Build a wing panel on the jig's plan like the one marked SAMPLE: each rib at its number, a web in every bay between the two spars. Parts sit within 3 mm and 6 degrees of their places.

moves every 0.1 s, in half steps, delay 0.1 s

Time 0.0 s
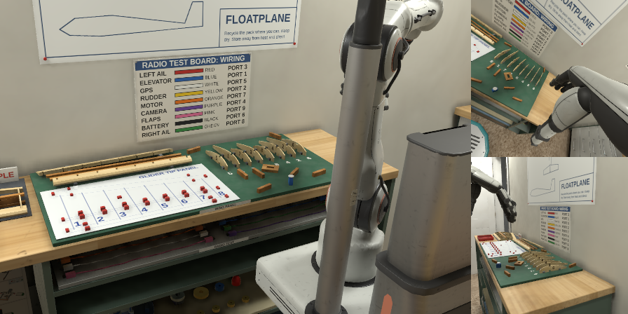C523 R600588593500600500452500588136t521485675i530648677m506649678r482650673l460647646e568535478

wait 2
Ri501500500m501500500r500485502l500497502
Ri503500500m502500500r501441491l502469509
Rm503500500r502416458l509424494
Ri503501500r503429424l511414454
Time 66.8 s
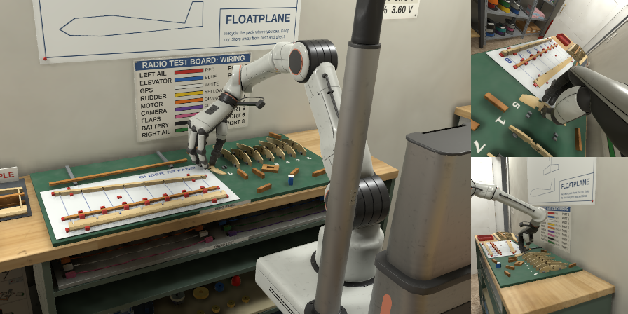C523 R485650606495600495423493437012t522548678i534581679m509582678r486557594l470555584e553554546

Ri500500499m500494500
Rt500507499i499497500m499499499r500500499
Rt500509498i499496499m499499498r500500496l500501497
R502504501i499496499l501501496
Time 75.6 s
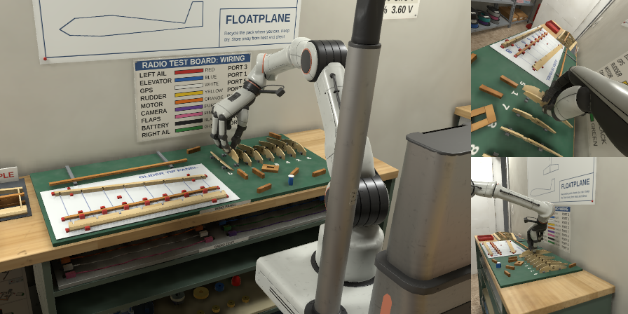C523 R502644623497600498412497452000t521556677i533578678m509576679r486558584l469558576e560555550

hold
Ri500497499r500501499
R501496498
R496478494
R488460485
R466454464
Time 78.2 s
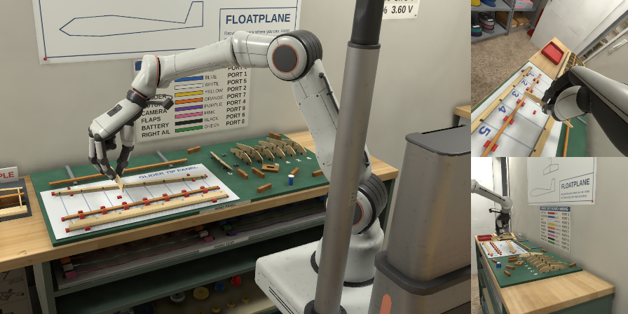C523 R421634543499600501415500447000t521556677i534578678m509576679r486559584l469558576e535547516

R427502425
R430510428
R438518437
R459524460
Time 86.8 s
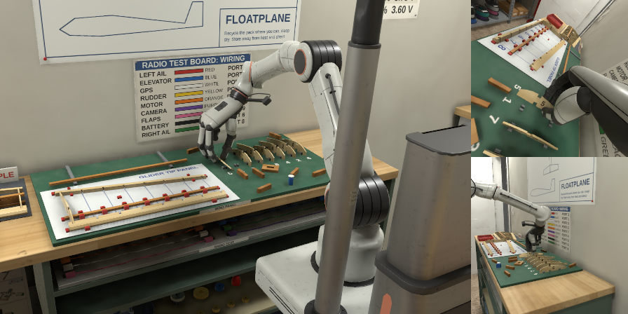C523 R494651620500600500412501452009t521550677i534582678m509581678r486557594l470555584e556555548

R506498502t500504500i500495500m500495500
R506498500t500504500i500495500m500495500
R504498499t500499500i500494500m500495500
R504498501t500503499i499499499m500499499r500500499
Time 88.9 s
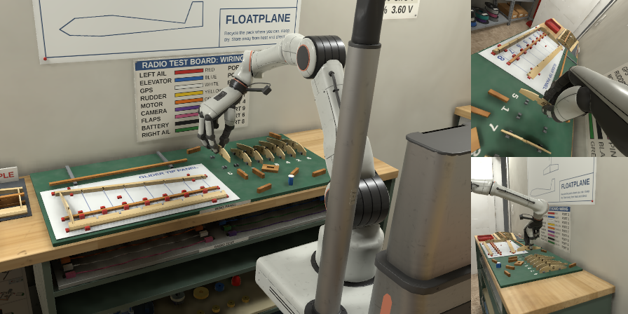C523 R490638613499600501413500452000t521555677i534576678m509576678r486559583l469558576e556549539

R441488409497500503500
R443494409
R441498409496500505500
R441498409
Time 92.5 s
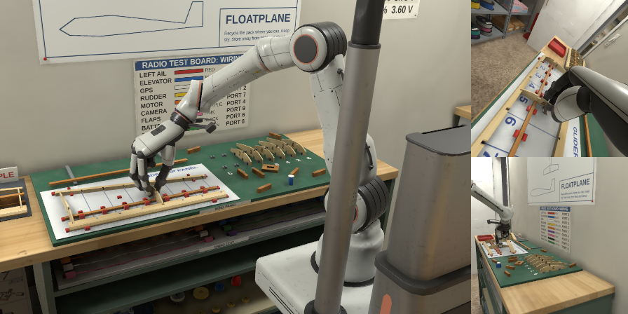C523 R449649553492600495413491451001t521554677i534576678m509576678r486559583l469558576e550540517

R503492499t500498500i500502500m500502500
R502490501t500498500i500503500m500503500
R502484501t500497500i500503500m500504500
R504468501i500505500m500505500r500499503l500498503
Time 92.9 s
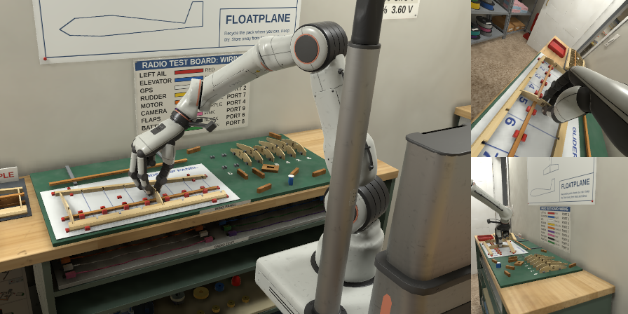C523 R449647553492600495413491451006t521552677i534579678m509579678r486559583l469558576e551540516

R507452505l501497504
R524446528l501498504
R545452552r500500503l501498504
R560468570501500498500l500500503
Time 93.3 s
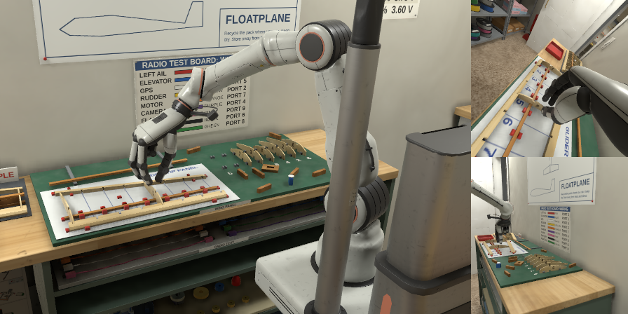C523 R453638557492600495413491451011t521550677i534583678m509583678r486558587l470555580e555539515

R564484576r500500503
R566494577r500500503l501500502
R566498577501500496500r500500503l501500502
R567500579r500500503l501500502
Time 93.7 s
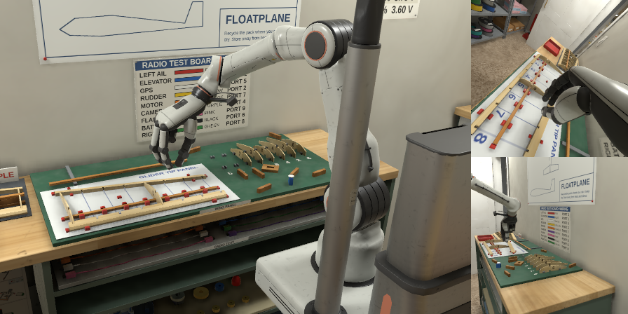C523 R466634573492600496413491452011t521550677i534583678m509583678r486558591l470555583e557539520

R567500579r500499502
R569500580501500496500
R566502577r500499501
R566502577501500496500
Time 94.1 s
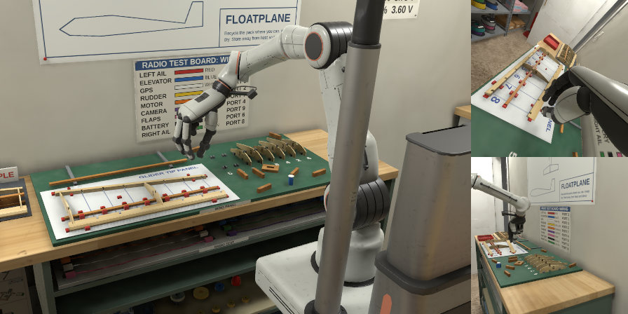C523 R481634590493600497413493452011t521550677i534583678m509583678r486557593l470555584e559542528

R566500577
R568500577501500496500
R566502577
R564502576501500496500
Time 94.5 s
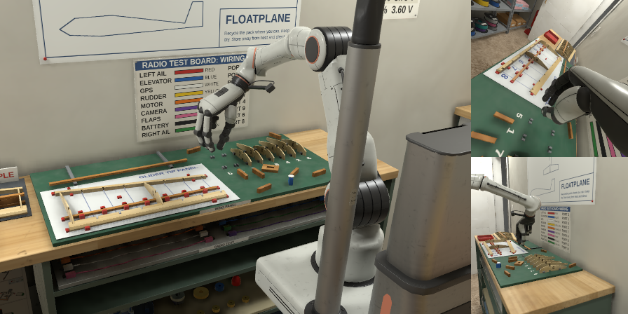C523 R495634607495600497413494452011t521550677i534583678m509583678r486557594l470555585e561547538

R564506576
R562514571503500497500
R554522562
R534524540
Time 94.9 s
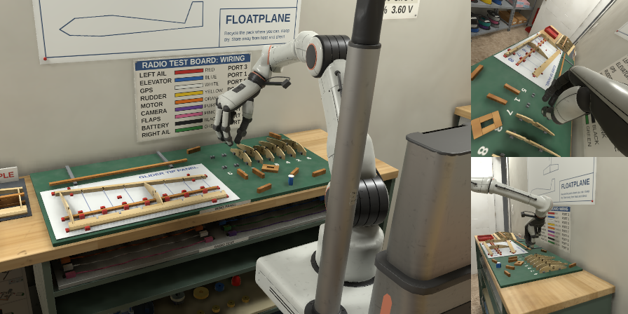C523 R510637625496600498412495452011t521550677i534583678m509583678r486557594l470555585e563554549

R518526521
R506516506
R503504499
hold
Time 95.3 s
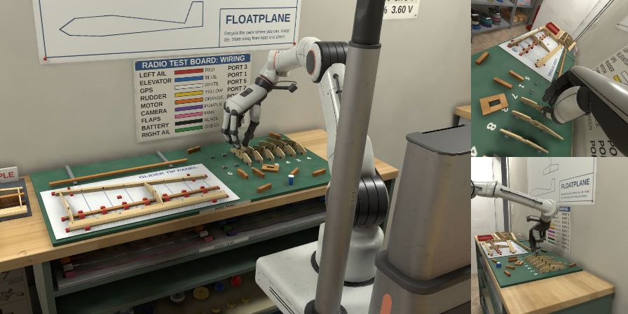C523 R512641628496600498412496452011t521550677i534583678m509583678r486557594l470555585e564556552

hold
R499506502
R499516504
R499522502501500498500
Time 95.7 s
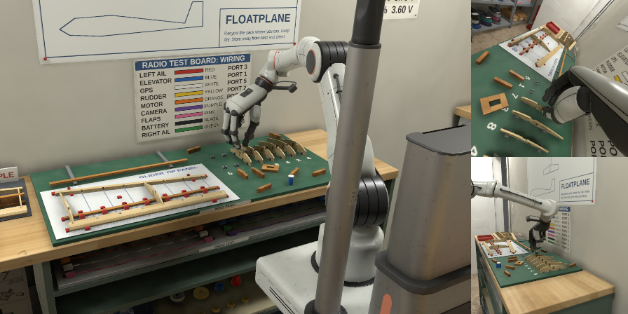C523 R512642628497600498412496452011t521550677i534583678m509583678r486557594l470555585e564557552

R500522500
R501520498
R503518499
R503510499
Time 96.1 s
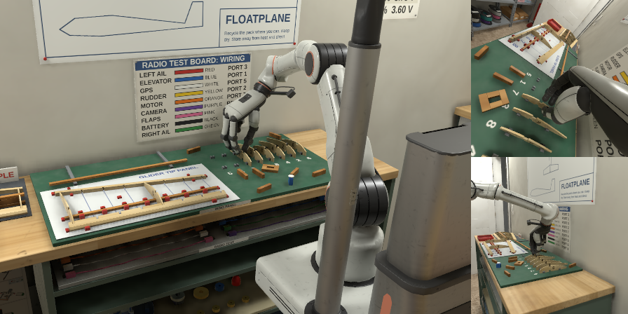C523 R512648629498600498412497452011t521550677i534583678m509583678r486557594l470555585e563558553

hold
hold
Rt500503500i500497500m500496500
Rt500505500i500495500m500494500
Rt500505500i500495500m500494500
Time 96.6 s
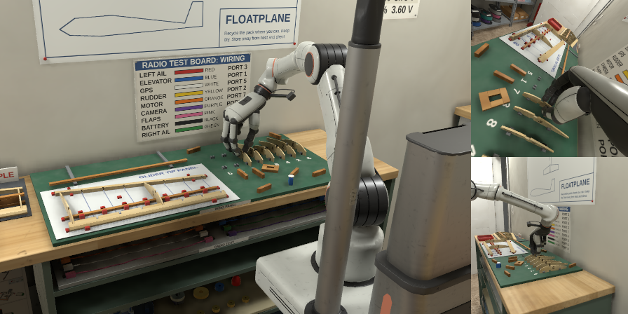C523 R512648629497600498412497452006t521553677i534580678m509580678r486557594l470555585e563558553

Rt500505500i500494500m500494500
Rt500505500i500494500
R501498498t500503499i499499499m499498499
Rt501505498i499499499m499498498r500500496l500501497
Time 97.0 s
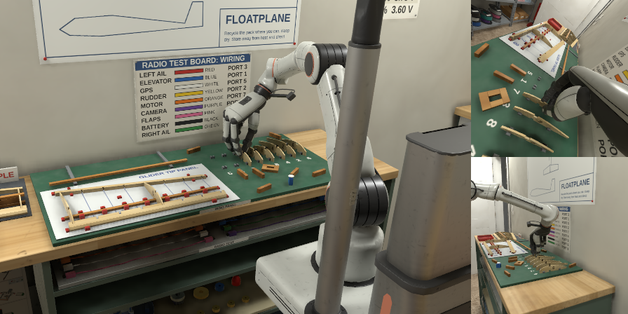C523 R512648629497600498412497452000t521555678i534576679m510576679r486557594l470555585e563558553

Rl501500496
R501496498t501507498i500496499m500495498r500500496l501501496
R501480498r500500496l501501496
R498460495
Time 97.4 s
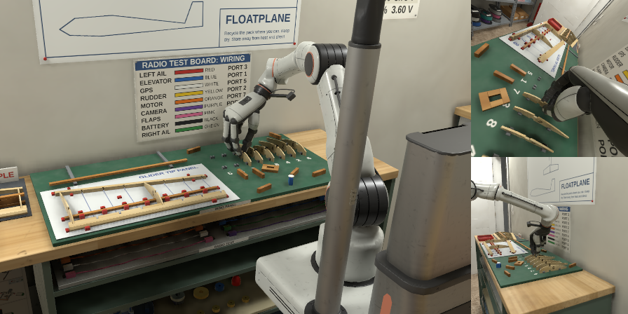C523 R512647629497600498412497452000t521555677i534576678m509576678r486557589l470556580e563557553

R489444477i499497499r500501496l500501497
R476440453
R463452431499500502500
R455470418r499502498l500501499
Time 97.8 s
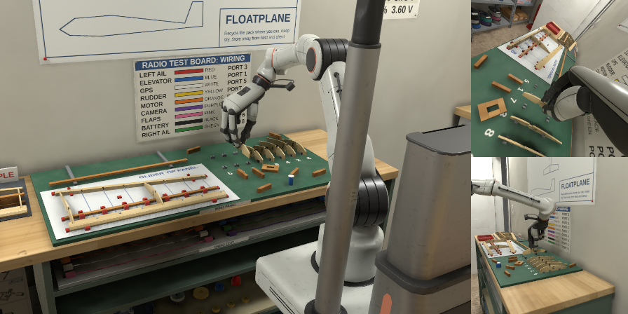C523 R507635620497600499412497452000t521555677i534576678m509576678r486558585l470557577e563550544

R453486411
R452492408499500502500
R452496408
R453498411497502503500
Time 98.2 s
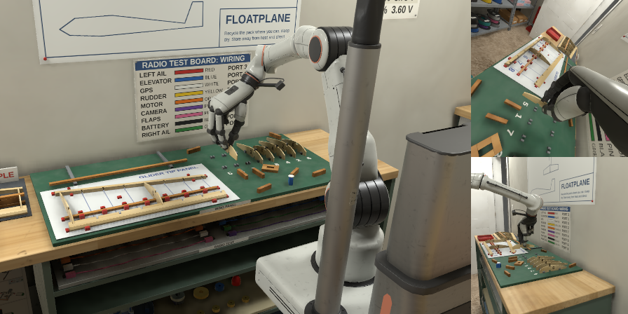C523 R497634603496600499412496452000t521555677i534576678m509576678r486559584l469558576e562542530

R453498411
R452498408
R453500407499500504500
R454504409
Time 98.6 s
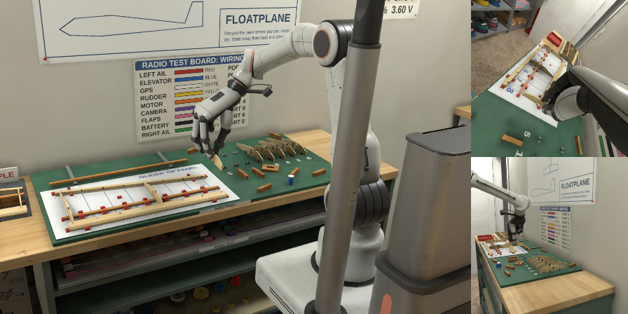C523 R486634584496600498412495453000t521555677i534576678m509576678r486559584l469558576e563538518

R458510417499502504500
R462516427
R475522451
R488524474
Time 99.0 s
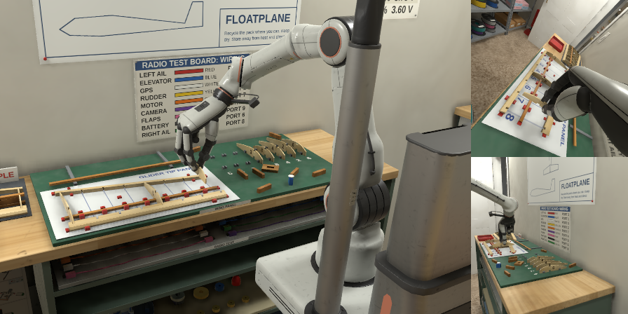C523 R477638566495600498412494453000t521555677i534576678m509576678r486559584l469558576e564536511

R497516490
hold
hold
R502500501
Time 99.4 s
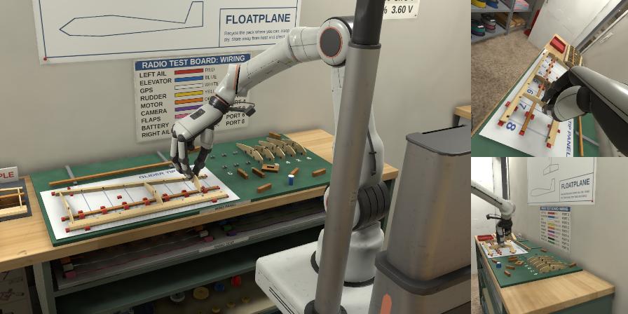C523 R476640564494600498412493453000t521555677i534576678m509576678r486559584l469558576e564536511

R503504499501496498500
R503508497504492495500
R503508497
R503508499501498498500
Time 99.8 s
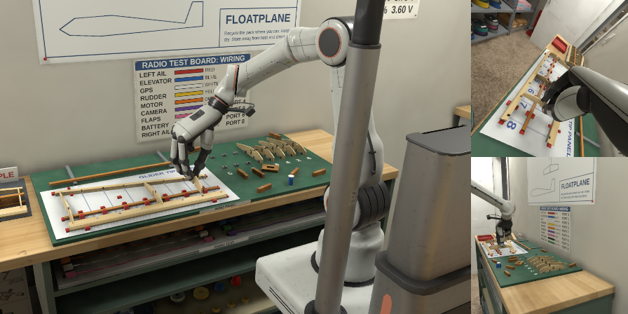C523 R476641564496600499413496450000t521555677i534576678m509576678r486559584l469558576e563536512

R503508499
R501508498
R503508499
R503508499
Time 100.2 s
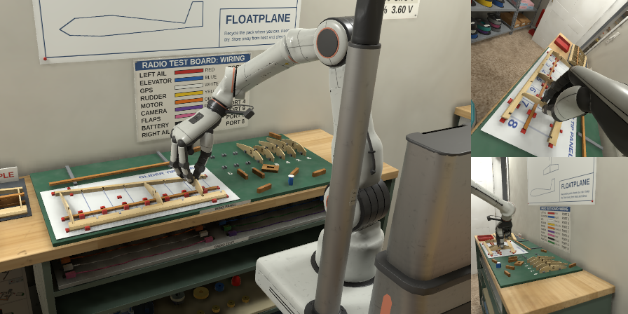C523 R476643564497600499413497450000t521555677i534576678m509576678r486559584l469558576e562536513

R503508499
R503510499
R503510499
R503508499
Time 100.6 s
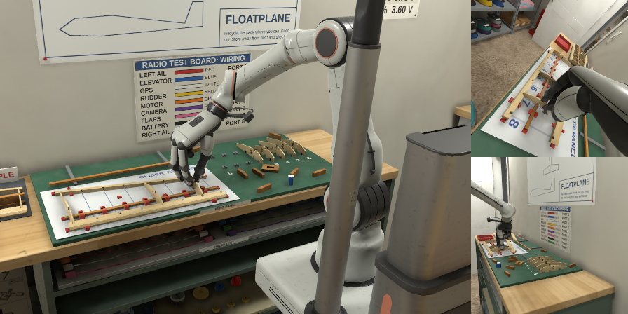C523 R476646564497600499413496450000t521555677i534576678m509576678r486559584l469558576e561537513

hold
hold
hold
Rt500504499i500498499m500498499
Rt500501500i500499500m500499500
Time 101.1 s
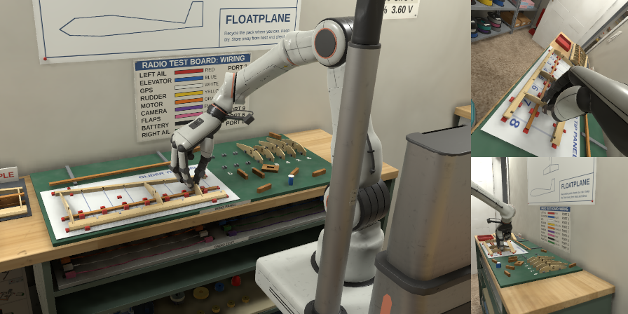C523 R476647564497600499413496450000t521555677i534576678m509576678r486559584l469558576e561537514

R502496501t500499500i500501500m500501500
R502492501t500498500i500502500m500502500
R503490499t500498500i500503500m500503500
R503484499t500497500i500503500m500503500
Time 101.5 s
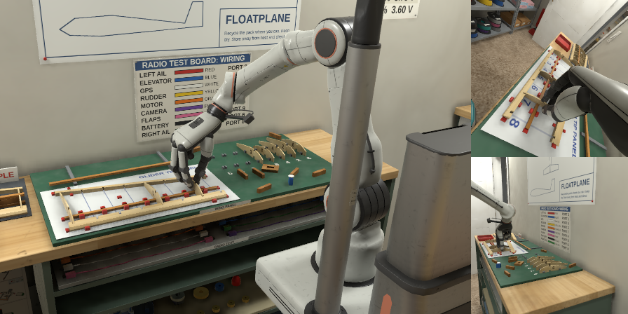C523 R476646564496600499413496450003t521553677i534578678m509577679r486559584l469558576e562537513

R505468504t500494500i500507500m500508500r500499503l500499502
R512452513500502500500t500496500m500506500r500501504l501497504
R531454532500514500500i500504500m500504500r500501505l501498504
R548466549500526500500r500501504l501498504
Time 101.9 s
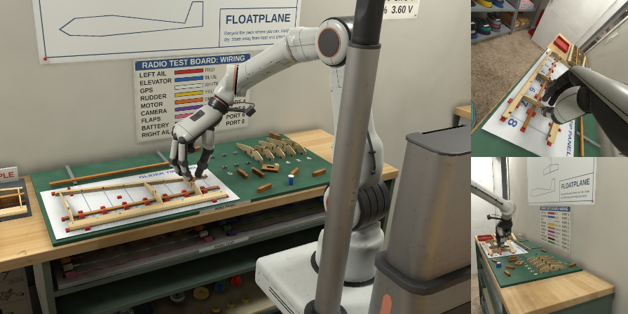C523 R478638566496600499412496452015t521548677i534585678m509585679r486559587l469556579e565535510

R550482550500534500500l500500502
R542492543500536500500r500499502l500500503
R534496536501536498500r500499502
R531496532501536498500m499500499r500499502l501500502
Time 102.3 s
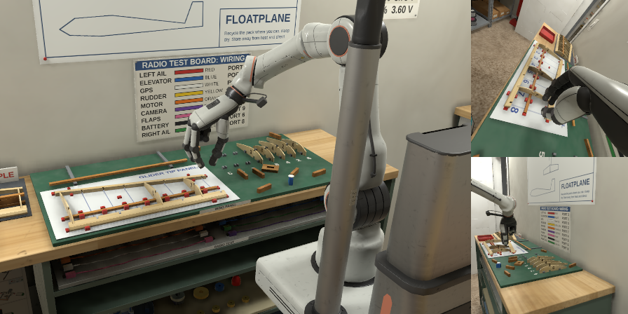C523 R488635577496600500403496476015t521548677i534585678m509585679r486559591l469555583e570534506

R530498530503536499500r500499502
R530498528503536499500l501500501
R530498528503536499500r500499501
R532500530502538501500r500499501
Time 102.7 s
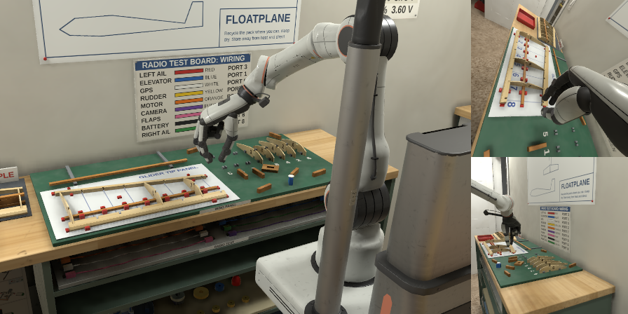C523 R495634584496600501400496506015t521548677i534585678m509585678r486558593l470555584e573533501

R531500532502538501500
R530498530501536498500
R528498529501536498500
R530500530503536499500
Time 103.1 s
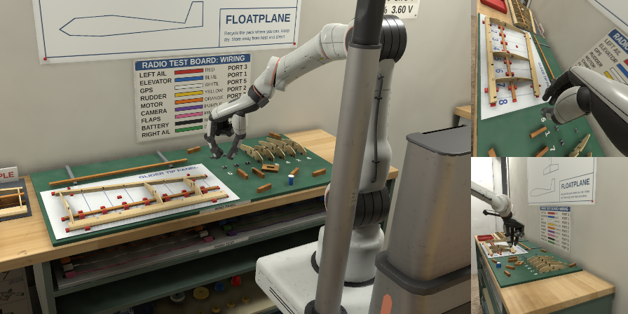C523 R501634591497600501406497534015t521548677i534585678m508585678r486557594l470555585e575533497

R530498530503536499500
R530498530503536499500
R530498530503536499500
R530498530503536499500
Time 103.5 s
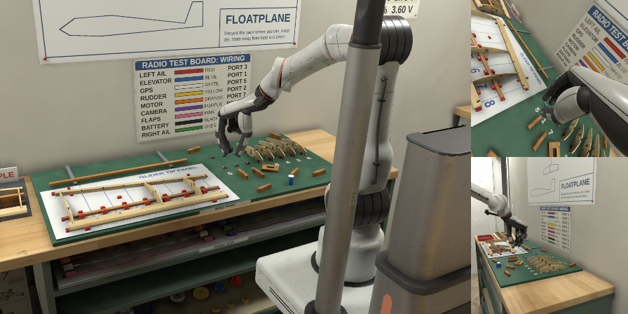C523 R507634597497600502417496556015t521548677i534585678m508585678r486557594l470555585e577533493

R530500530501536498500
R530500530501536498500
R527500531503536499500
R527498531503536499500
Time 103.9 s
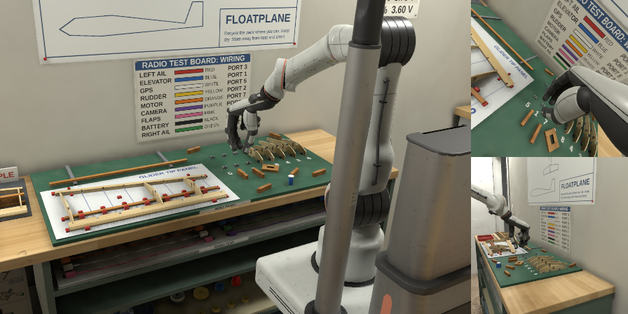C523 R513634604497600502436497577015t521548677i534585678m508585678r486557594l470555585e577533492

R528498529503536497500
R528498529501536496500
R527500531501536498500
R529500532501536498500
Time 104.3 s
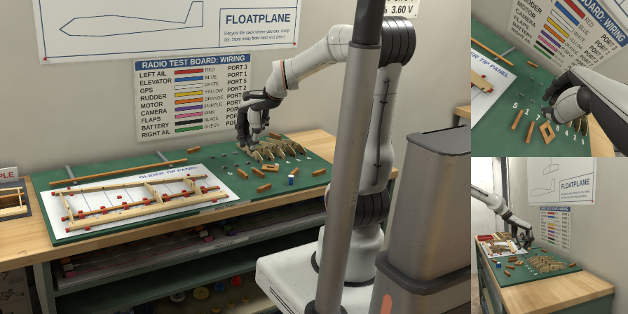C523 R520634611498600503460497591015t521548677i534585678m508585678r486557594l470555585e577533493

R528500529501534496500
R527498531501536496500
R529498532501536496500
R529500532501536496500
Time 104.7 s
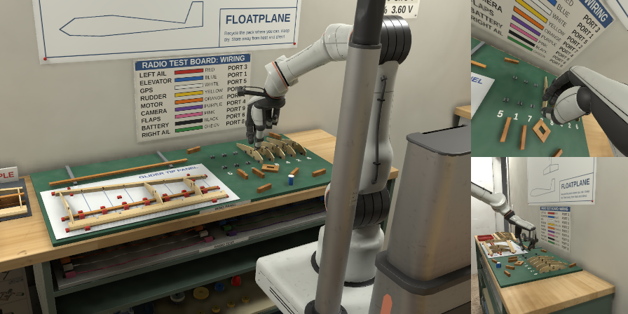C523 R527634619499600503489497599015t521548677i534585678m508585678r486557594l470555585e575533497

R529500532501536498500
R527500531501536498500
R529500532501538496500
R529500532501538496500
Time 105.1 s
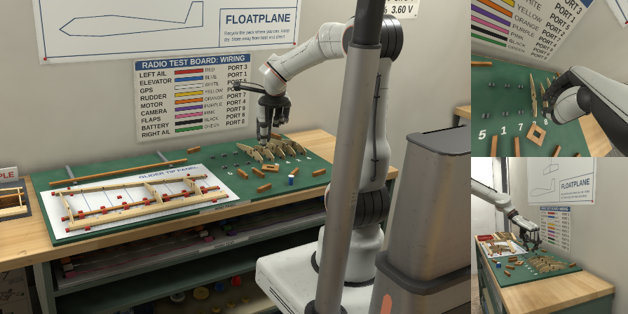C523 R532634625500600503514497599015t521548677i534585678m508585678r486557594l470555585e573534503

R529500532501536496500
R528500529501536496500
R528500529501536496500
R529500532501536498500
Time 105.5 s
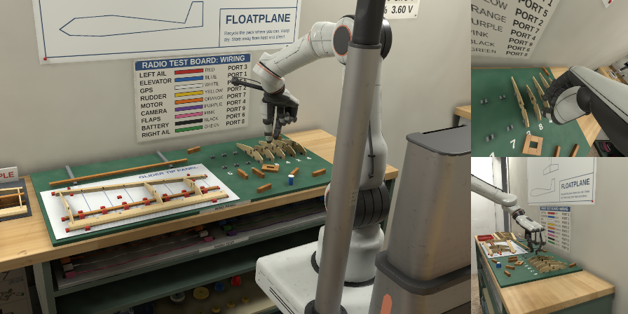C523 R539634632501600503541497591015t521548677i534585678m508585678r486557594l470555585e569535511

R529500532501536498500
R529500532499536497500
R527500531499536497500
R529500532501536498500
